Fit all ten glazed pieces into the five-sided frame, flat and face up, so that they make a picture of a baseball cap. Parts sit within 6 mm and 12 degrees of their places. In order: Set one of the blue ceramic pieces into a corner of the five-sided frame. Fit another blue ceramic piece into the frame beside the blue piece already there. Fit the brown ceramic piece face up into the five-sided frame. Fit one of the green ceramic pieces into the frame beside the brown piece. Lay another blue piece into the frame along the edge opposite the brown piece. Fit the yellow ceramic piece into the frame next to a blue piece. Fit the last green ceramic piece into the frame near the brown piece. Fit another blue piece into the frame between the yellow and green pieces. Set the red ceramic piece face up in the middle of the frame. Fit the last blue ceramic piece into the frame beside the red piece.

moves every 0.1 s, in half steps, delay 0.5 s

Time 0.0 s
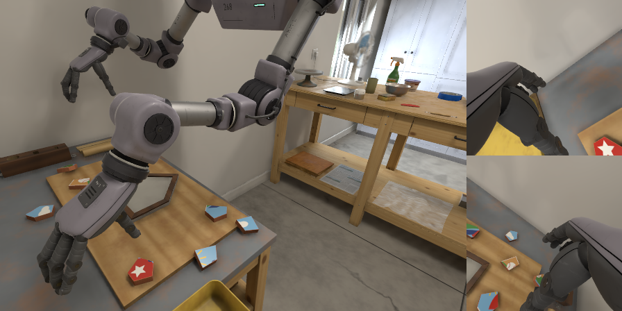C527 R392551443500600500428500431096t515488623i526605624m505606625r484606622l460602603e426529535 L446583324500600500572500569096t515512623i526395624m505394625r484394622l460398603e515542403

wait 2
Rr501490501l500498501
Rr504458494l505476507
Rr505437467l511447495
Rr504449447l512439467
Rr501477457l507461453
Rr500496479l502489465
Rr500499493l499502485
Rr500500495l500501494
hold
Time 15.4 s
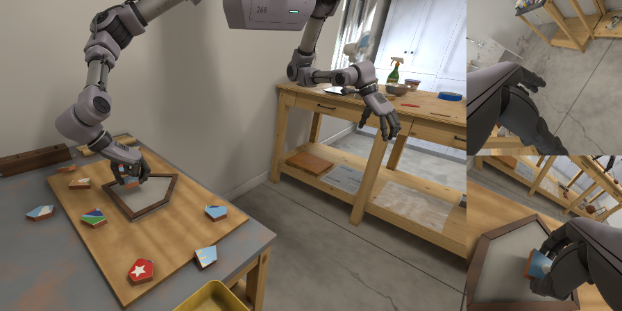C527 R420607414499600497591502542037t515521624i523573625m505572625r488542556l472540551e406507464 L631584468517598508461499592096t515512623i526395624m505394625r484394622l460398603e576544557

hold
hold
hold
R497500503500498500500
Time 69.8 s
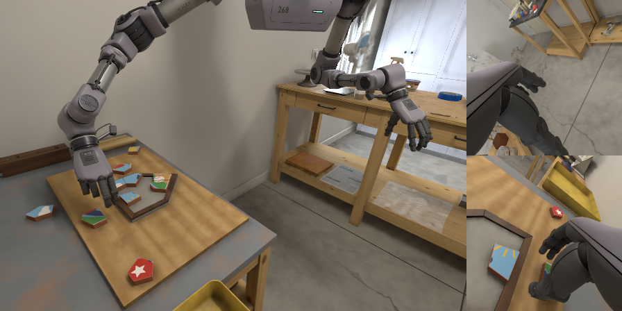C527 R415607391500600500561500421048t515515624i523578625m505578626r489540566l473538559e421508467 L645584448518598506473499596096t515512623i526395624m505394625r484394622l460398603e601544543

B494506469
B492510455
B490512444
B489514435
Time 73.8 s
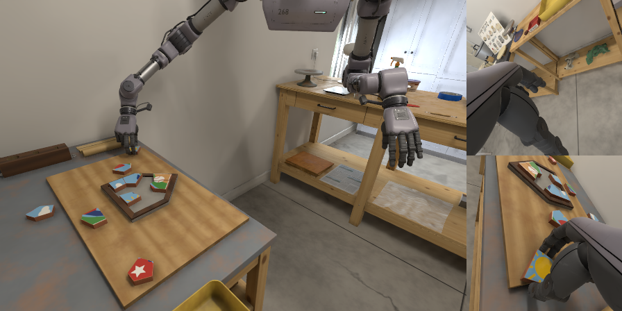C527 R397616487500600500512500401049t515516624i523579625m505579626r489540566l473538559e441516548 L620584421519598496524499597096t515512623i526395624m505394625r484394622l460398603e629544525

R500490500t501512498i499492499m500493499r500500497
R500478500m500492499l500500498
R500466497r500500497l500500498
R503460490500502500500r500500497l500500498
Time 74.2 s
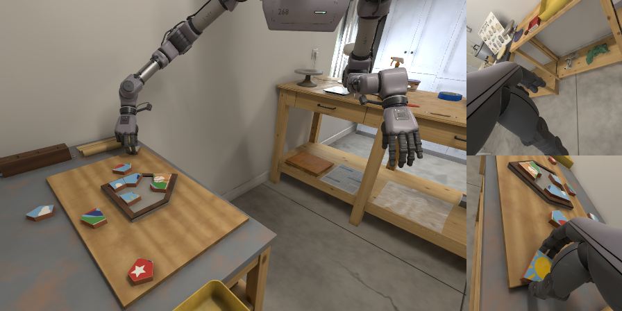C527 R397616487500600500512500401046t515517625i523578626m505578625r489540564l473538558e441516548 L620584421519598496524499597096t515512623i526395624m505394625r484394622l460398603e629544525

R511462470500508500500
R522472451500514500500i500494499r500501498l500501498
R531486430500518500500
R538496415500522500500
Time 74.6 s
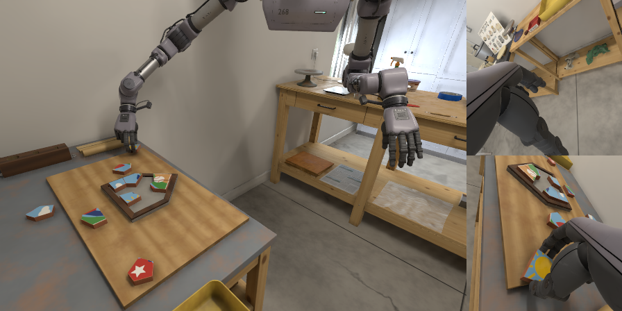C527 R397613487500600500512500401045t515517624i523578626m505577625r489540561l473538556e440514549 L620584421519598496524499597096t515512623i526395624m505394625r484394622l460398603e629544525

R542498400498528499500r500501499l500501498
R545498393499530502500
R548500382499532502500
R551502379499534502500r500501499l500501499
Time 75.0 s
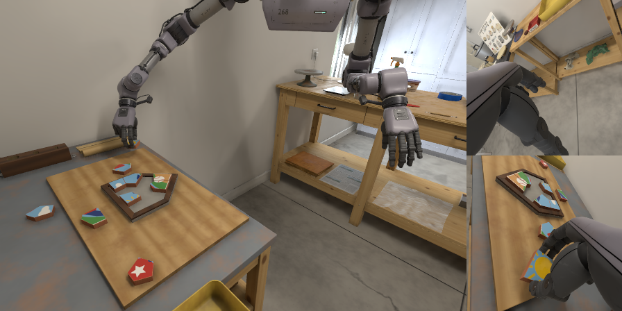C527 R401606477500600501503501400045t515517624i523577625m505577625r488541558l473539553e439510552 L619584421519598496524499597096t515512623i526395624m505394625r484394622l460398603e629544525

R550500376500534500500
R549500381502534501500
R549500378502534501500
R552502378500534500500
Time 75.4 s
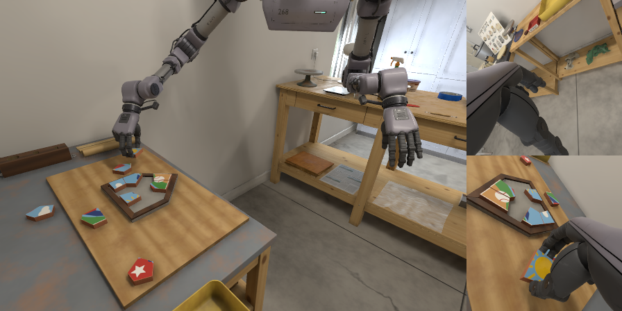C527 R409606457500600500485500401045t515517624i523577625m505577625r488542557l472540551e448524548 L620584421519598496524499597096t515512623i526395624m505394625r484394622l460398603e629544525

R552502378499534502500
R552504380500532503500
R547510394502528501500
R536516416500522500500
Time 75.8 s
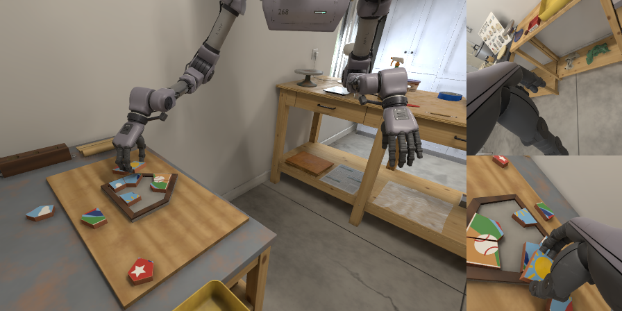C527 R421606428501600500457501410045t515517624i523577625m505577625r488542556l472540550e470545520 L620584421519598496524499597096t515512623i526395624m505394625r484394622l460398603e628544525

R522516451500514500500
R510514478
R502508494
hold
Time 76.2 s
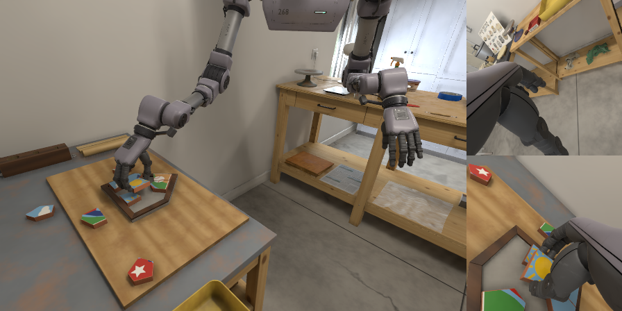C527 R431606405500600500439500421045t515517624i523577625m505577625r488542556l472540550e482546499 L620584421519598496524499597096t515512623i526395624m505394625r484394622l460398603e628544525

hold
hold
hold
R499500502500498500500
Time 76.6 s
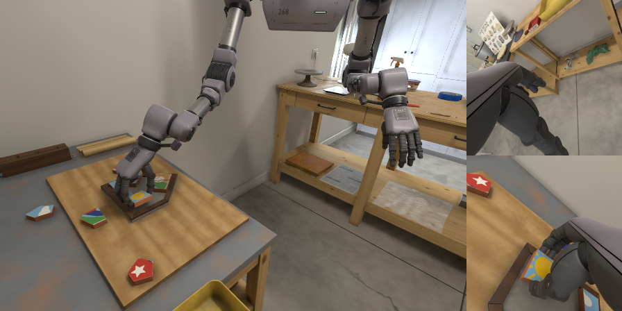C527 R435609396501600500432501426045t515517624i523577625m505577625r488542556l472540550e487542484 L620584421519598496524499597096t515512623i526395624m505394625r484394622l460398603e629544525

R499502502500496500500
R499506502t500512498m500494498r500501500
R500510500
R500510500
R500510500
R500510500
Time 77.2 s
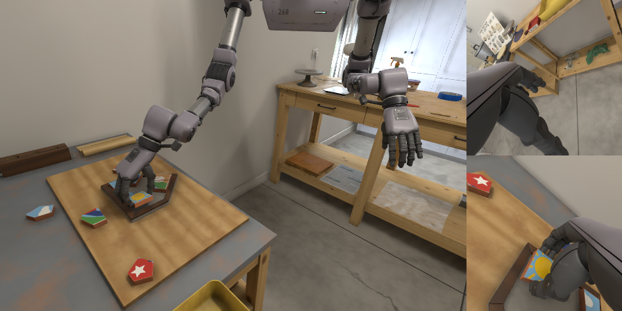C527 R435609396500600500433500426045t515517624i523577625m505577625r488542556l472540550e487542484 L620584421519598496524499597096t515512623i526395624m505394625r484394622l460398603e629544525

R500510497
R498506496
R498502493500502500500
R497500495
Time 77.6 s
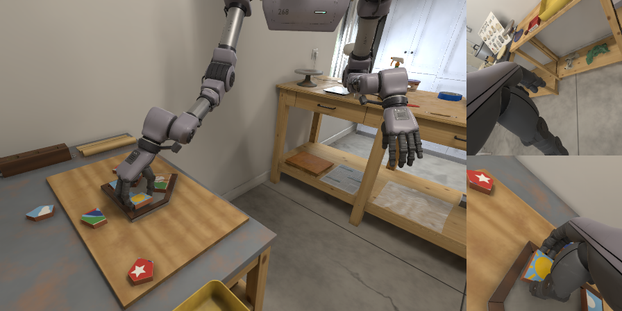C527 R435611396500600500434500425045t514517624i523577625m505577625r488543556l472540550e487542483 L620584421519598496524499597096t515512623i526395624m505394625r484394622l460398603e629544525

hold
hold
hold
Rt500506500i500497500m500497500
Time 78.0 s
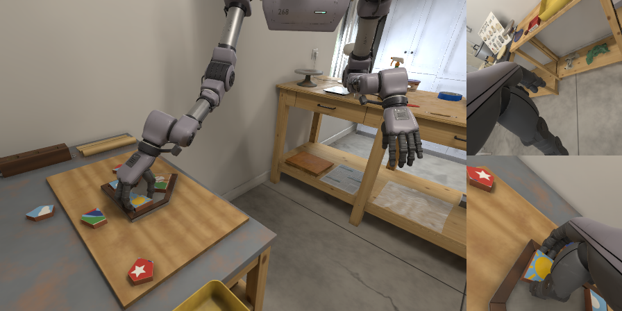C527 R434613395501600500434500425045t514517624i523577625m505577625r488543556l472540550e487541482 L620584421519598496524499597096t515512623i526395624m505394625r484394622l460398603e629544525

Rt500501500i500499500m500499500
Rt500499500i500501500m500501500
hold
Rt500499500i500501500m500501500
Ri500502500m500501500
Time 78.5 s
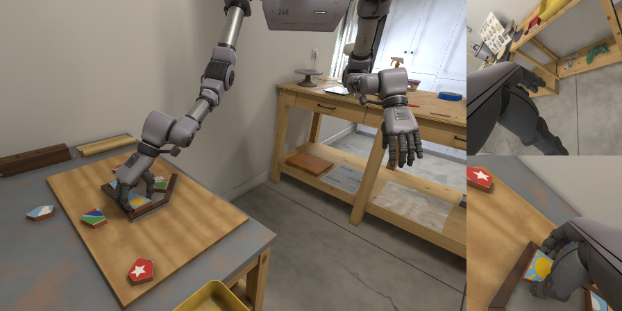C527 R434613395501600500433500426045t514517624i523577625m505577625r488543556l472540550e487540481 L620584421519598496524499597096t515512623i526395624m505394625r484394622l460398603e629544525

Rt500498500i500502500m500502500
hold
R500496500t501499500r500498503l500499503
R500488500r500499505l500499504
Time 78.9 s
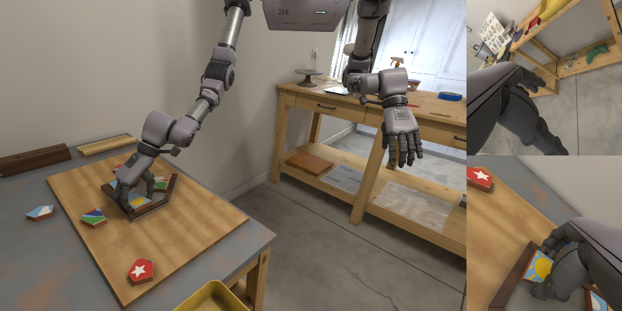C527 R434613395501600500433500426048t514515624i523578625m505578625r488543556l472540550e487540481 L620584421519598496524499597096t515512623i526395624m505394625r484394622l460398603e629544525

R500478503500502500500r500499505l500499504
R502468504500504500500r500499505l500499505
R504468514500514500500r500499505
R509480527500532500500r500498504l500499504
R515492545500550500500l500499502
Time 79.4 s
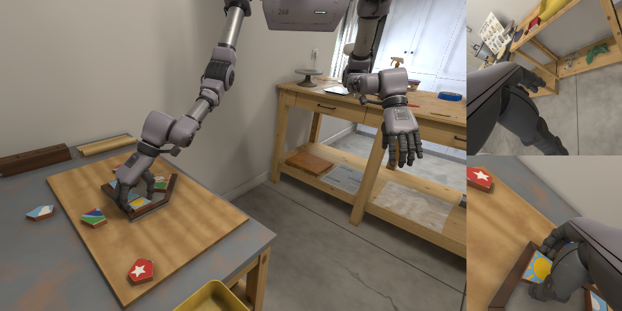C527 R434613395501600500433500426052t514513624i524580625m505580625r488543557l472540551e487540481 L620584421519598496524499597096t515512623i526395624m505394625r484394622l460398603e629544525

R519498556500564500500
R520500565502574501500
R520502565502576501500
R520502565500574500500
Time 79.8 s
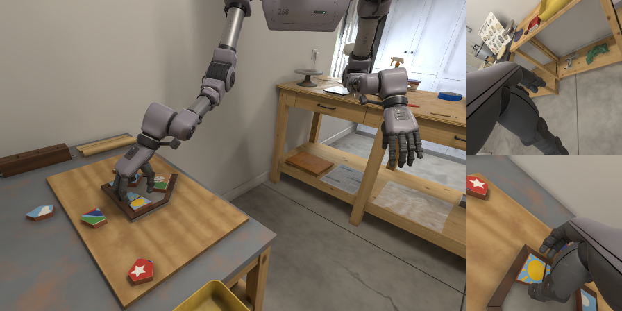C527 R435606397500600500427500432052t515513624i524580625m505580625r489541564l473539557e489543486 L620584421519598496524499597096t515512623i526395624m505394625r484394622l460398603e629544525

R520502567501574498500
R521500566503574500500
R521500566503576500500
R520502565503574500500
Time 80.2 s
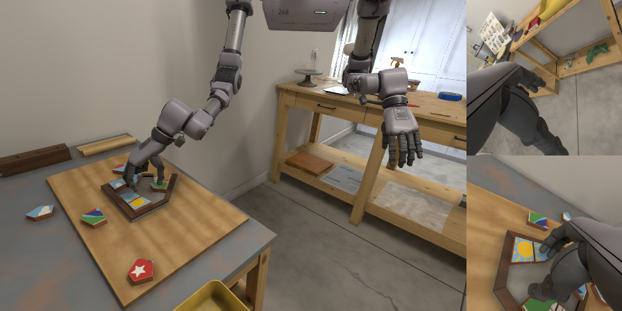C527 R438606408500600500406500467052t515513624i524580625m505580625r489540566l473538559e495546490 L620584421519598496524499597096t515512623i526395624m505394625r484394622l460398603e629544525

R518504563503572500500
R516506551503560500500
R511506534501540498500
R507504521501524498500
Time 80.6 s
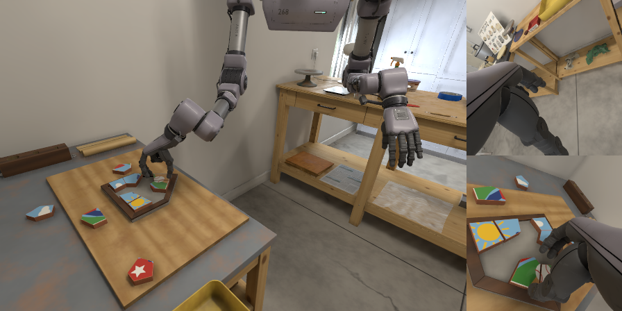C527 R443606422500600499402500522052t515513624i524580625m505580625r489540566l473538559e500547491 L620584421519598496524499597096t515512623i526395624m505394625r484394622l460398603e629544525

hold
hold
hold
B502498501
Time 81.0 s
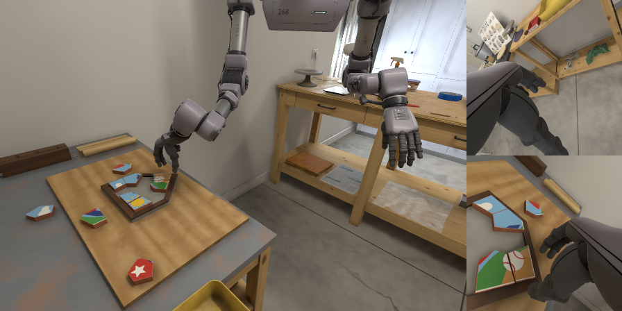C527 R446606435500600500425500567052t515513624i524580625m505580625r489540566l473538559e500547491 L620584421519598496524499597096t515512623i526395624m505394625r484394622l460398603e629544525

B509491505
B518482511
B528473516
B536466520
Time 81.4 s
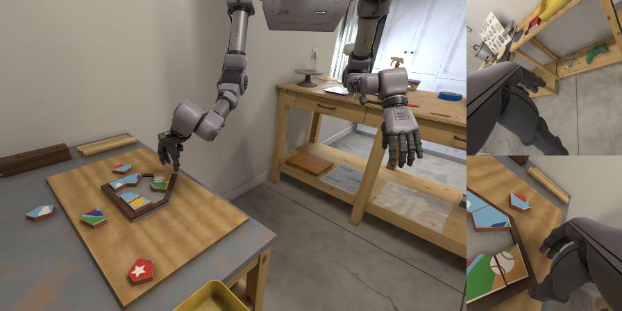C527 R447607437500600500433500574052t515513624i524580625m505580625r489540566l473538559e500547491 L620584421519598496524499597096t515512623i526395624m505394625r484394622l460398603e629544525

B541461523
B544458525
B545457525
B544457525
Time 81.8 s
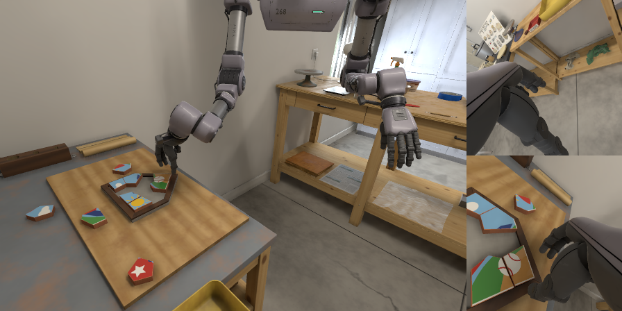C527 R445607433500600500432500573052t515513624i524580625m505580625r489540566l473538559e496547488 L617584419519598497523499597096t515512623i526395624m505394625r484394622l460398603e624544523

B542460524
B536466520
B528473516
B519481511
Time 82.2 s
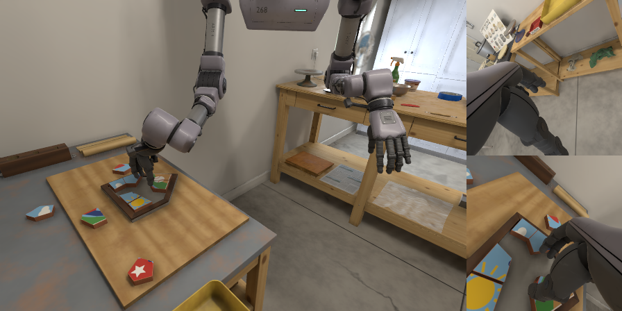C527 R430607413500600500427500568052t515513624i524580625m505580625r489540566l473538559e478547471 L603584411519598498516499599096t515512623i526395624m505394625r484394622l460398603e604544515

B509491506
hold
hold
hold
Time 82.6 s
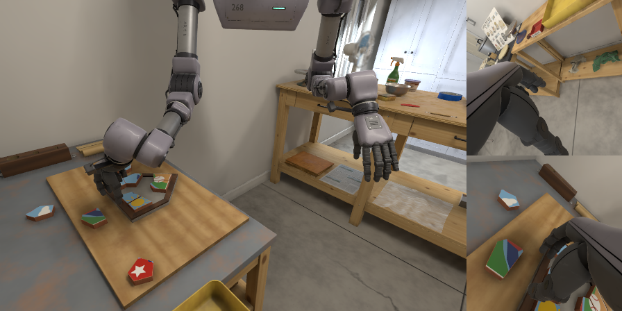C527 R416607391500600500422500563052t515513624i524580625m505580625r489540566l473538559e460547452 L589584400519598499509499600096t515512623i526395624m505394625r484394622l460398603e582544505

hold
hold
hold
R496502499t500498500i500502500m500502500
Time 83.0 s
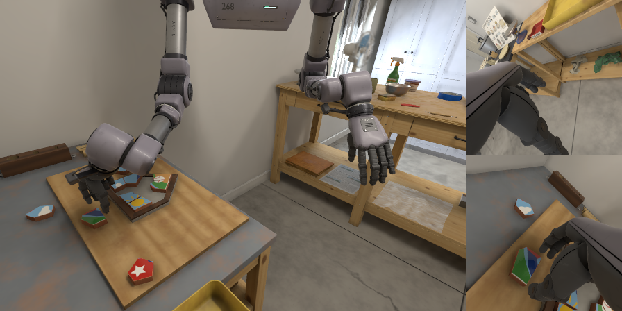C527 R413607384500600500421500561052t515513624i524580625m505580625r489540566l473538559e455547446 L585584397519598500507499600096t515512623i526395624m505394625r484394622l460398603e576544501

R493506497t500495500i500505500m500506500
R488508496t500491500i501508500m500509500
R485510496500502500500t500489500i501510500m500511500
R484512495
R484514495m500504500
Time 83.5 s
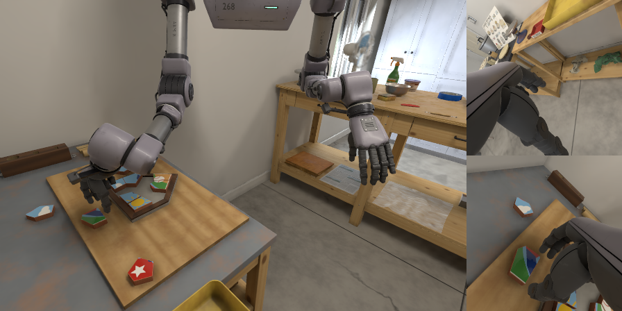C527 R413607384500600500421500561052t515513624i524581625m505580625r489540566l473538559e455547446 L585584398519598500507499600096t515512623i526395624m505394625r484394622l460398603e576544502

R488514496
R490516497
R494520498
R498524499
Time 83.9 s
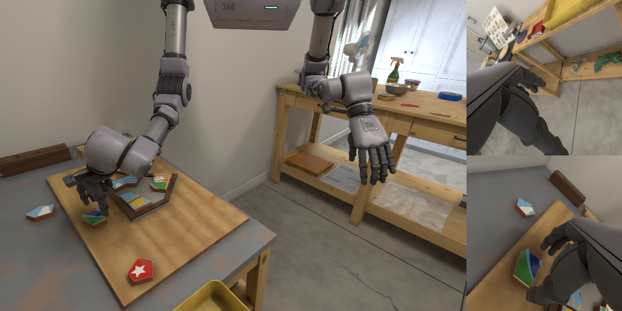C527 R410609383500600500421500562072t515503625i524590626m505591625r489540566l473538559e453546444 L585584397519598500507499600096t515512623i526395624m505394625r484394622l460398603e576544502

R502520501
R500514500
hold
R500502500
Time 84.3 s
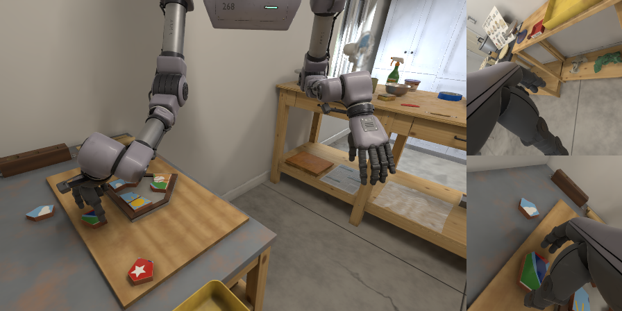C527 R407612382500600500422500562077t515500624i525592625m505593625r489540566l473538559e451545442 L585584397519598500507499600096t515512623i526395624m505394625r484394622l460398603e576544502

hold
hold
Rt500501500i500498500m500498500
Rt500505500i500495500m500495500
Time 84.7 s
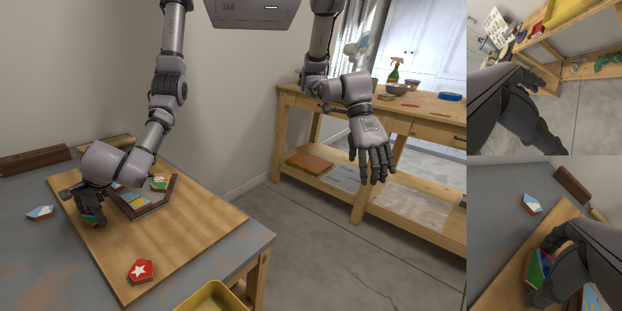C527 R407616382500600500422500562077t515500624i525592625m505593625r489540566l473538559e451545441 L585584397519598500507499600096t515512623i526395624m505394625r484394622l460398603e576544502

Rt500508500i499492500m500492500
Rt500511500i499490500m500490500
Rt500511500i499490500m500489500
Rt501502500i500499500m500499500
Rt501507500i500498500m500499499r500501498l500500499
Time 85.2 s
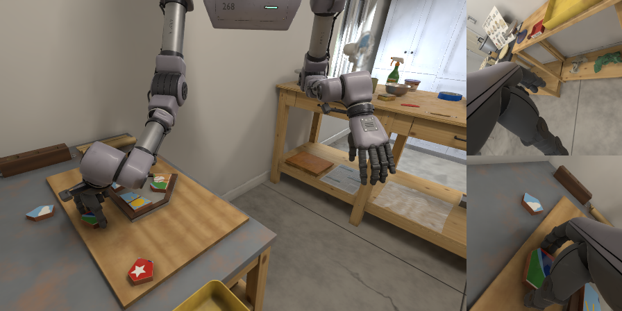C527 R408616382500600500422500562077t515501624i525592625m505593625r489540566l473538559e451545441 L585584397519598500507499600096t515512623i526395624m505394625r484394622l460398603e576544502

Rt501512500i500497500m500498499r500500497l500500497
R500498500r500500497
R500490500t501512499i500493499m500494499r500500497
R500480500r500500497l500500498
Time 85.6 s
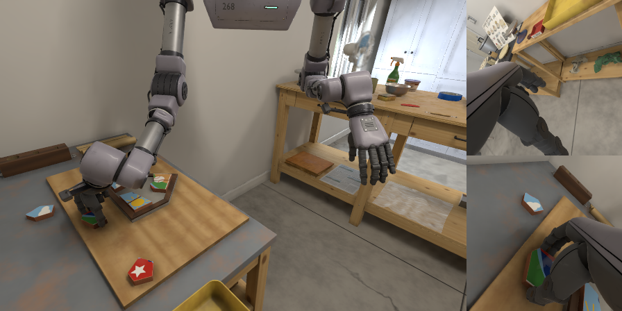C527 R408616382500600500421500562061t514508624i524583626m505583626r489540566l473538559e451545441 L585584397519598500507499600096t515512623i526395624m505394625r484394622l460398603e576544502

R500466500500498500500r500500497l500500498
R502458504500492500500r500501497l500500498
R508464519500474500500i500494500r500501497l500501498
R515472533500452500500
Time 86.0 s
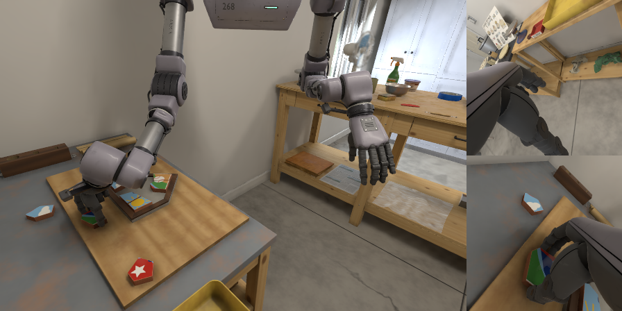C527 R408616382500600500421500562060t515509625i524584626m505584625r489540563l473538556e451545441 L585584397519598500507499600096t515512623i526395624m505394625r484394622l460398603e576544502

R522486546500434500500r500501498l500501498
R526496551500424500500
R526500557500418500500
R525500556499416502500t500511500r500501499l500501499
